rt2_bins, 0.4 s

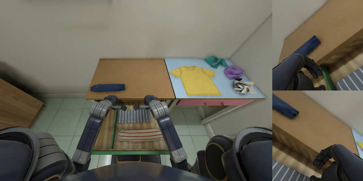R 390 -73 794, 5 8 -100, 100 0 5, 22, tips 15 28 124, 24 65 125, 6 65 125, -10 40 66, -21 39 60. L 387 145 795, 4 -1 -100, -100 0 -4, 22, tips 15 -29 124, 23 -65 126, 7 -65 125, -10 -40 66, -21 -39 59. Base. Head 0 54. Camera 104 0 1378, 58 0 -81, 0 -100 0

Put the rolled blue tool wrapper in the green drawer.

0 128 131 141 126 130 128 198 128 128 128 128 128 128 128 128 128 128 128 128 128 128 128 129 134 140 128 128 128 196 128 128 128 128 128 128 128 128 128 128 128 128 128 128 128 128 128 128 128 128
